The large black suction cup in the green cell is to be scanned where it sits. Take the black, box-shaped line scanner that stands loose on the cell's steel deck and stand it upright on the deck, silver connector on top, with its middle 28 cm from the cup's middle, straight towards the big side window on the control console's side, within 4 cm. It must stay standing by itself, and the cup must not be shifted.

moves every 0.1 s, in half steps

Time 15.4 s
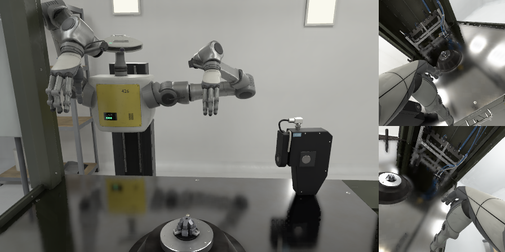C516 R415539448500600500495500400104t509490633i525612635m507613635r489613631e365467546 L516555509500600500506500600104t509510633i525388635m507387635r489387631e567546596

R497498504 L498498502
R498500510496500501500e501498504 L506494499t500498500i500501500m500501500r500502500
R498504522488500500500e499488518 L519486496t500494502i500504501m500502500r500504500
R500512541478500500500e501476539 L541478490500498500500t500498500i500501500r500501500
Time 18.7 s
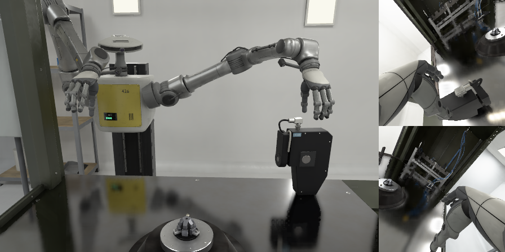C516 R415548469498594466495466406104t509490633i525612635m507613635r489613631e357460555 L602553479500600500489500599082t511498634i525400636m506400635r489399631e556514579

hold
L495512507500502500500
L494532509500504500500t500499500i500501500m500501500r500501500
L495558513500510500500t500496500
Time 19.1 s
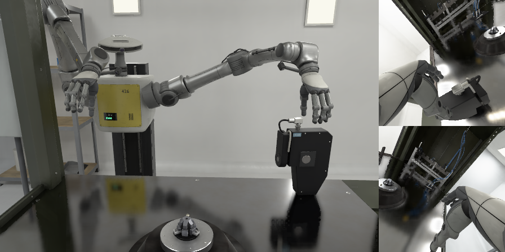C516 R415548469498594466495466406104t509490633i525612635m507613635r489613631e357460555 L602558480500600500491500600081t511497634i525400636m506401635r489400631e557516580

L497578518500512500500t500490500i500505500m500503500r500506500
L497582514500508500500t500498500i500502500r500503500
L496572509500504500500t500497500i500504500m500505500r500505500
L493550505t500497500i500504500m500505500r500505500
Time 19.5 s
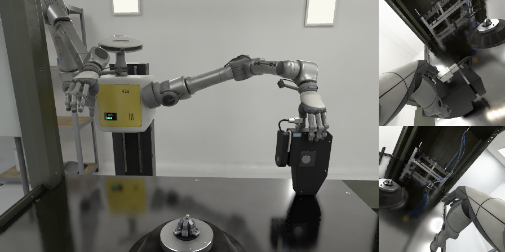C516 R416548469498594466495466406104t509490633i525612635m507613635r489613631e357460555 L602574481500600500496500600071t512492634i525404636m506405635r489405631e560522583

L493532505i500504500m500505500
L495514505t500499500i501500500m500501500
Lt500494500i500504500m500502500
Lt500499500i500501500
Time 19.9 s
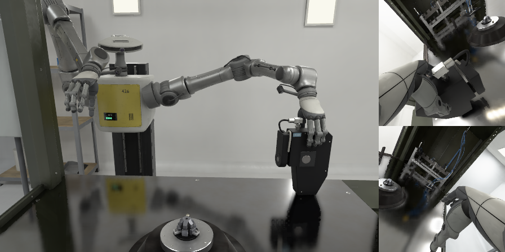C516 R415548469498594466495466406104t509490633i525612635m507613635r489613631e357460555 L602578481500600500496500600062t512487634i525408636m506408635r489409631e560522583

Lt500497500i500502500r500502500
Lt501488499i499507500m500505500r500506500
Lt500498500i500503500m500503500r500503500
Lt500497500i500505500m500505500r500504500
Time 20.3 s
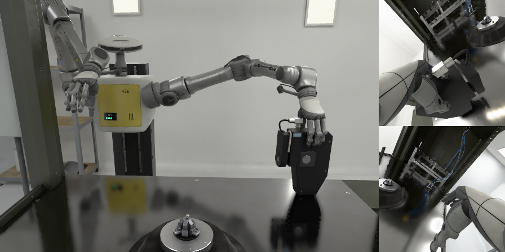C516 R415548469498594466495466406104t509490633i525612635m507613635r489613631e357460555 L602578481500600500496500600053t513482634i525413636m506412635r489413631e560522583

Lt499503500i500505500m500505500r500505500
Li500505500m500505500
Li500505500m500505500r500505500
Li500506500m500505500r500505500
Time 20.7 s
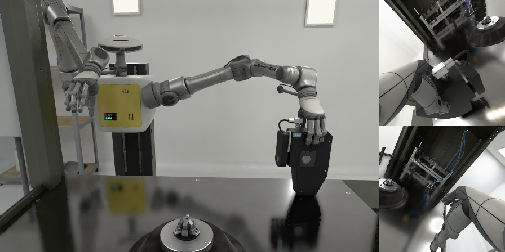C516 R415548469498594466495466406104t509490633i525612635m507613635r489613631e357460555 L602578481500600500496500600049t513484634i525419636m506419635r489419631e560522583

Li500502500m500505500r500505500
Lt500492499i500504499m500502499r500505500
Lt502479497i499509498m500503499
Lt503468493i499515496m500506498r500504499
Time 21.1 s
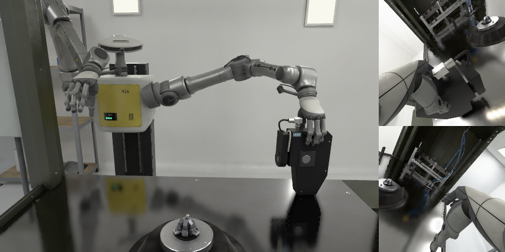C516 R415548469498594466495466406104t509490633i525612635m507613635r489613631e357460555 L602578481500600500496500600045t513482634i525421635m506420635r489421632e560522583

Lt503468493i499517496m500508498r500506499
L495488507t503468492i499519495m500511497
L493476507t503468492
L489458506t503468492
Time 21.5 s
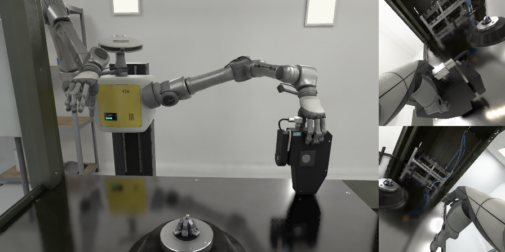C516 R416549469498594466495466406104t509490633i525612635m507613635r489613631e357460555 L602576481500600500496500600044t513482634i525422635m506421635r489422632e561523584

L478440506498502500500t503467492i498518496m500509498r500506498
L457430510500510500500t503467492
L436436514500516500500t503467491e508522520
L415454518500522500500t503467491r500505499
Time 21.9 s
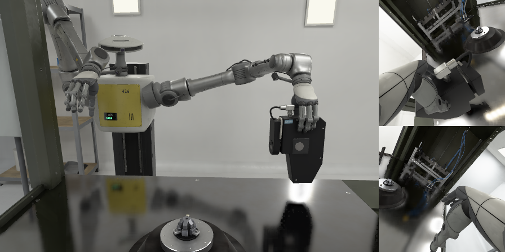C516 R415548469498594466495466406104t509490633i525612635m507613635r489613631e356460556 L593565483500600499504501600044t513482634i525422636m507421636r489422631e563528587

L404474520500526500500t503467491
L405482518500526500500t503467491
L417488516502522500500t503467491
L437492512502514502500t503467491
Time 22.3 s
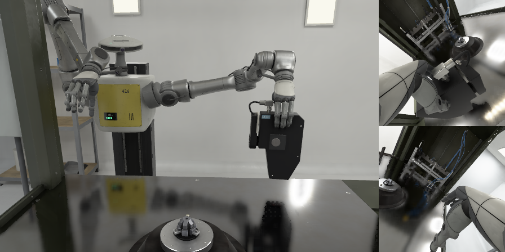C516 R416548469498594466495466406104t509490633i525612635m507613635r489613631e357460555 L576563486501600500520500598044t513482634i525422636m507421636r489421632e566537592

L455492510502508502500t502467491
L475492505t502467491
L489492504t502467491
Lt502467491
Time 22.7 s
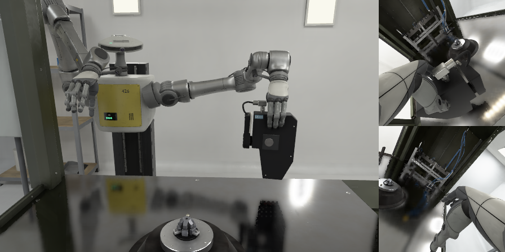C516 R416548469498594466495466406104t509490633i525612635m507613635r489613631e357460555 L572563486500600500522500598044t513482634i525422636m507421636r489421632e566538593

Lt502467491
Lt502467491
Lt502467491
Lt502467491
Lt502467491
Lt502467491m499510496
Lt502467491
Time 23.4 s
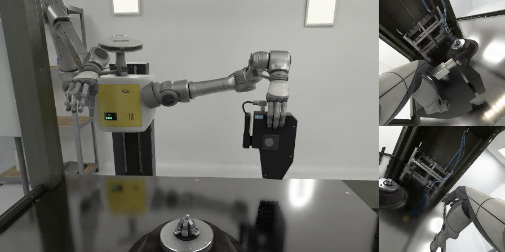C516 R416548469498594466495466406104t509490633i525612635m507613635r489613631e357460555 L572563486500600500522500598044t513482634i525422636m507421636r489421632e566538593

Lt502467491
Lt502467491
Lt502467491m500509497
L497490504t502467491e502514492
Lt502467491e503528486
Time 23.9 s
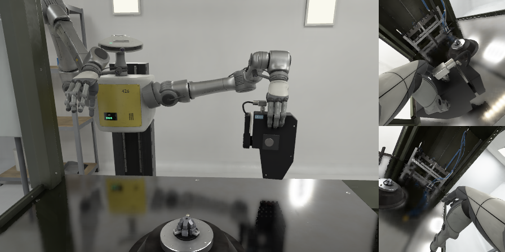C516 R416548469498594466495466406104t509490633i525612635m507613635r489613631e357460555 L572563486500600500522500598044t513482634i525422636m506421635r489421631e566540592

Lt502467491e503538482
Lt502467491e503544476
Re504502499 Lt502467491e503546474
Re505502497 Lt502467491e501548472
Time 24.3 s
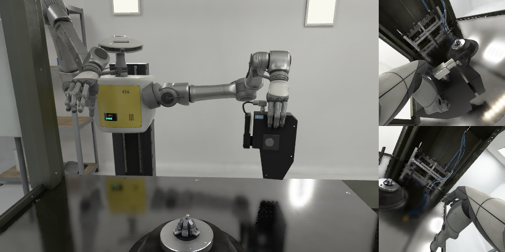C516 R416549469498594466495466406104t509490633i525612635m507613635r489613631e357461556 L572563486500600500522500598044t513482634i525422636m506421635r489421631e567550588

Lt502467491e500548467
Lt502467491e496540467
Lt502467491
L495490503t502467491
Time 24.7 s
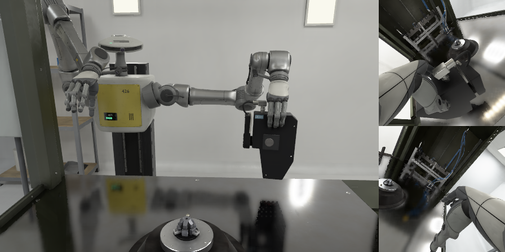C516 R416548469498594466495466406104t509490633i525612635m507613635r489613631e357460555 L572563486500600500522500598044t513482634i525422636m506421635r489421631e567558583

Lt502467491
Lt502467491
Lt502467491
L491490502t502467491
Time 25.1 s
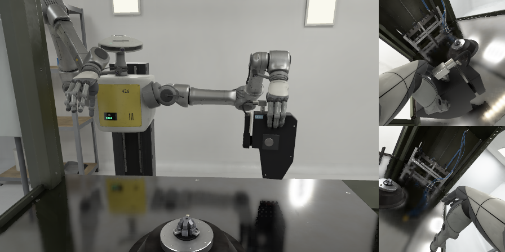C516 R416548469498594466495466406104t509490633i525612635m507613635r489613631e357460555 L572563486500600500522500598044t513482634i525422636m506421635r489421632e567558583

L476490497t502467491
L457490492t502467491
L434490485t501467491
L412490481t501467491
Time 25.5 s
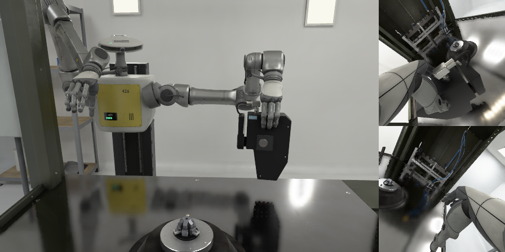C516 R416548469498594466495466406104t509490633i525612635m507613635r489613631e357460555 L564563484500600500522500598044t513482634i525422636m506421635r489421631e567557582

L399490474t501467491
L392492471t501467491
L390492466t501467491
L391492464t501467491
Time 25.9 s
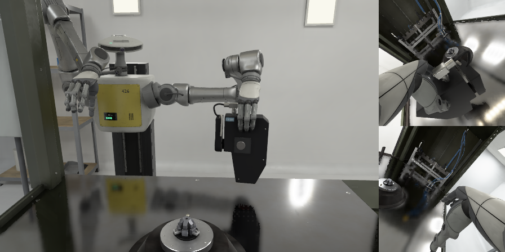C516 R416548469498594466495466406104t509490633i525612635m507613635r489613631e357460555 L543563477500600501522499598044t513482634i525422636m506421635r489421632e566552578

L391490462t501467491
L394490461t501467491e483500429
L394490459t501467491
L393490455t501467491
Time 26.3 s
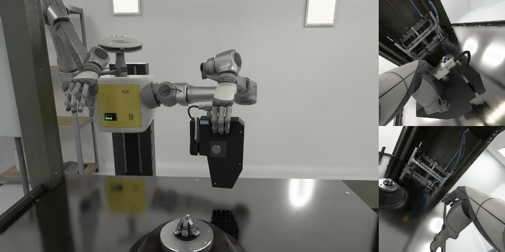C516 R416548469498594466495466406104t509490633i525612635m507613635r489613631e357461556 L521563468500600501522499598044t513482634i525422636m506421635r489421631e562550564

L393490453t501467491
L395490453t501467491
L395490451t501467491
L398490449498500500500t501467491
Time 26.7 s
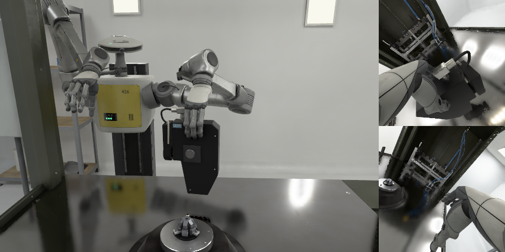C516 R415548469498594466495466406104t509490633i525612635m507613635r489613631e357460556 L499563458500600501522499598044t513482634i525422636m506421635r489421631e553555543

L400492448t501467491
L401492446t501467491
L403492442t501467491
L406492439t501467491
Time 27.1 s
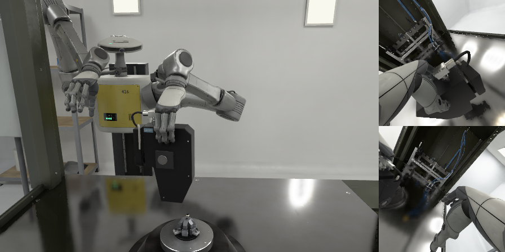C516 R415548469498594466495466406104t509490633i525612635m507613635r489613631e357460556 L479563445500600501522499598044t513482634i525422636m506421635r489421632e539557524

L406492437t501467491
L409492433t501467491
L411492432496500499500t501467491
L414492428t501467491
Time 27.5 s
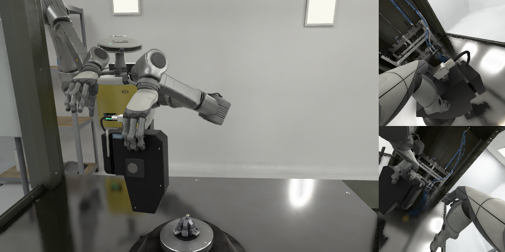C516 R415548469498594466495466406104t509490633i525612635m507613635r489613631e357460556 L460563431501600501522499598044t513482634i525422636m506421635r489421632e521556510

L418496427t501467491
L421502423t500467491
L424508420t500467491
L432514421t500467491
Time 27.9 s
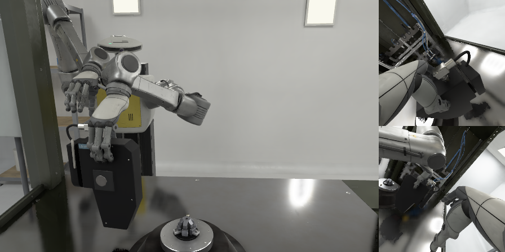C516 R415548469498594466495466406104t509490633i525612635m507613635r489613631e357460556 L443565414501600501522499598044t513482634i525422636m506421635r489421632e500553500

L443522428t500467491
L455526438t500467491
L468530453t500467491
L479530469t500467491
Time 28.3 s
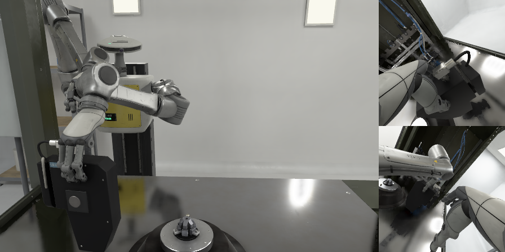C516 R415549469498594466495466406104t509490633i525612635m507613635r489613631e357460556 L432571401501600501522499597044t513482634i525422636m506421635r489421631e483551496

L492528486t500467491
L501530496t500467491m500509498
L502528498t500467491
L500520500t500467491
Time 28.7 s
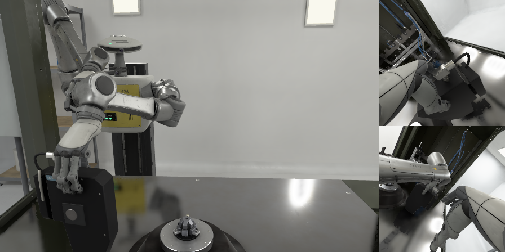C516 R415548469498594466495466406104t509490633i525612635m507613635r489613631e357460556 L431577398501600500522500598044t513482634i525422636m506421635r489421631e480554496

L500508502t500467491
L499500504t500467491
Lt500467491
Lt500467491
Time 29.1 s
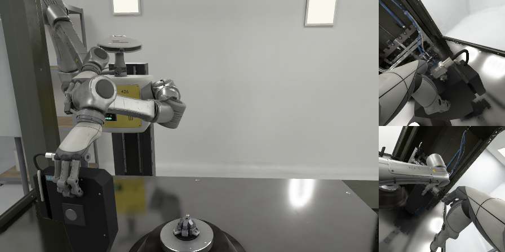C516 R415548469498594466495466406104t509490633i525612635m507613635r489613631e357460556 L431578398501600500522500598044t513482634i525422636m506421635r489421631e481555496

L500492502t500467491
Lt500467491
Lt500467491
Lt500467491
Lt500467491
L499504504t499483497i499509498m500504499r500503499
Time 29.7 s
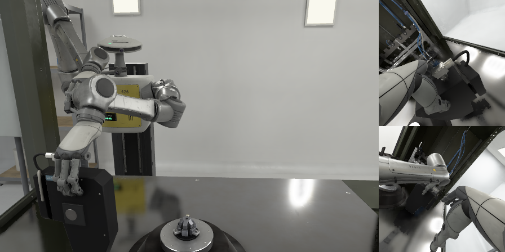C516 R415548469498594466495466406104t509490633i525612635m507613635r489613631e357460556 L431577398501600500522500598044t513482634i525422636m506421635r489421631e481554496

Lt500499500i500501500m500501500r500501500
Lt500501500i500499500m500499500r500499500
hold
Lt500499500i500498500m500498500r500498500
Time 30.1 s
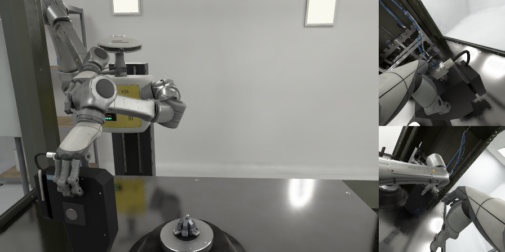C516 R415548469498594466495466406104t509490633i525612635m507613635r489613631e357460556 L431578398500600500522500598048t513485634i525421636m506421635r489421631e481555496

Lt500499500i500498500m500498500r500498500
Lt500503500i500495500m500495500r500494500
Lt499504500i500492500m500492500r500492500
Lt499504500i500492500m500493500r500492500
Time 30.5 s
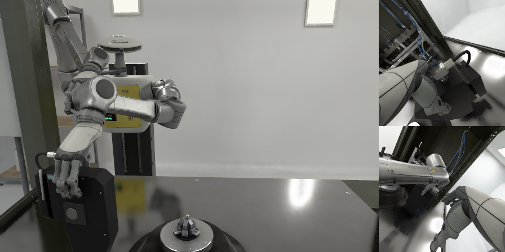C516 R415548469498594466495466406104t509490633i525612635m507613635r489613631e357460556 L431578398500600500522500598057t512489634i525416636m506415636r489415631e481555496

Li500495500
Lt500499500
Lt500498500
L497490504t500502500i500496500m500495500r500495500
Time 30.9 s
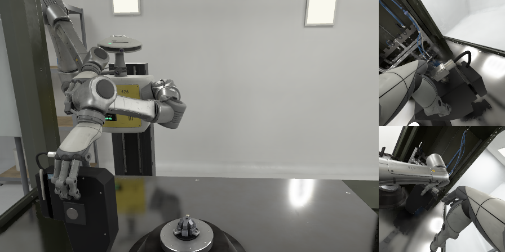C516 R415548469498594466495466406104t509490633i525612635m507613635r489613631e357460556 L431578398500600500522500598063t512490634i525411636m506411635r489410631e481555496

L499480504t499506500i500493500m500492500r500493500
L499462504t500503500i500496500m500496500r500496500
L499438504t499504500i500496500m500496500r500496500
L500418510t500503500i500497500m500497500r500497500
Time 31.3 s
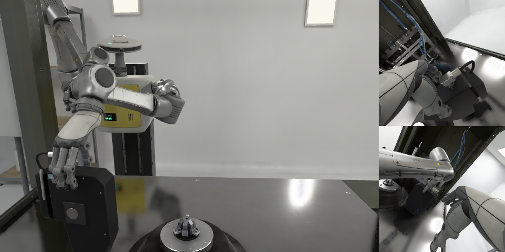C516 R415548469498594466495466406104t509490633i525612635m507613635r489613631e357460556 L431569398500600500522500598075t511495634i525404636m507404636r489403632e480550495

L502406521t499506500i500493500m500493500r500494500
L507410538t500503500i500496500m500496500r500497500
L511420557t499505500i500495500m500495500r500495500
L514440572i500496500m500496500r500496500e551486508
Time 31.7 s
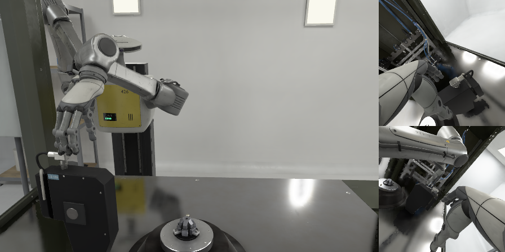C516 R415548469498594466495466406104t509490633i525612635m507613635r489613631e357460556 L433551407501600499522501598087t510501634i525398636m507398636r489398632e483543496

L516462576t499505500i500495500m500495500r500494500
L515480568
L510490551r500498500
L504494531
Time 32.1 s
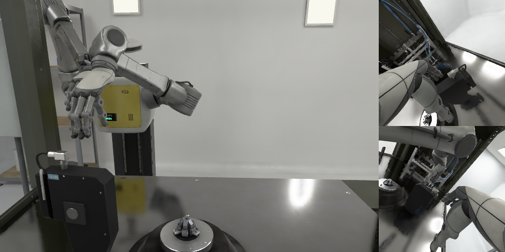C516 R416548469498594466495466406104t509490633i525612635m507613635r489613631e357461556 L436547419500600499522501598095t510505634i525394636m507394636r489393632e494544498

L501498516
hold
hold
hold
hold
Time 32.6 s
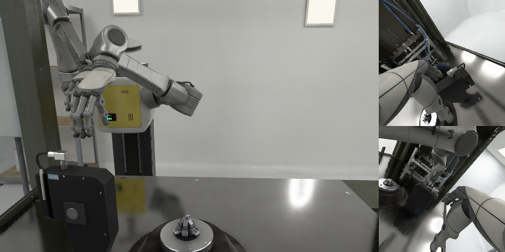C516 R415548469498594466495466406104t509490633i525612635m507613635r489613631e357461556 L436547420501600500522500598095t510505634i525394636m507394636r489393632e495544499

hold
L500500502
hold
hold
hold
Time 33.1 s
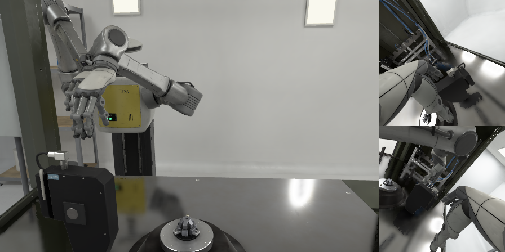C516 R415548469498594466495466406104t509490633i525612635m507613635r489613631e357461556 L437548420501600500522500598095t510505634i525394636m507394636r489393632e495544499

hold
hold
hold
hold
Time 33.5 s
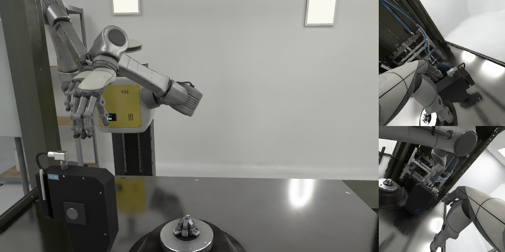C516 R415548469498594466495466406104t509490633i525612635m507613635r489613631e357461556 L437548420501600500522500598095t510505634i525394636m507394636r489393632e495544499

hold
hold
hold
hold
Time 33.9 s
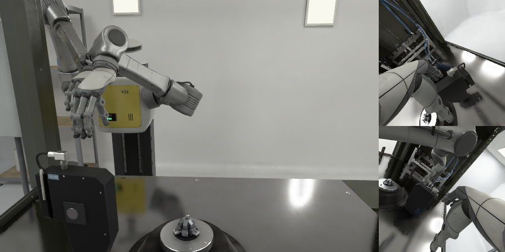C516 R415548469498594466495466406104t509490633i525612635m507613635r489613631e357461556 L437548420501600500522500598095t510505634i525394636m507394636r489393632e495544499

done
